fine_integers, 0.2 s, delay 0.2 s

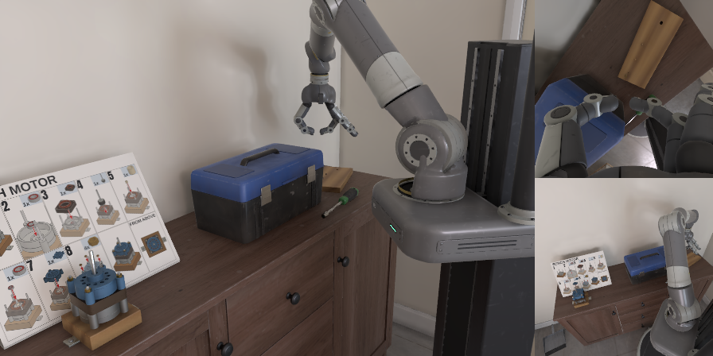R 194 -603 206, 2 -12 -99, -100 6 -3, 16, tips 0 -21 158, 30 123 159, 0 19 160, -30 122 159. Base. Camera 473 915 555, -7 -95 -31, -100 8 -3
19379,-60337,20592,21026,-22408,1491,1640,0,-2084,15802,3034,12279,15875,0,1886,15979,-3034,12231,15917,0,0,0

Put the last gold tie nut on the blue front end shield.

18795,-61145,10684,20390,-23881,13,1660,0,-2074,15778,3034,12552,15610,0,1896,15971,-3034,12488,15672,-2,-2,-2
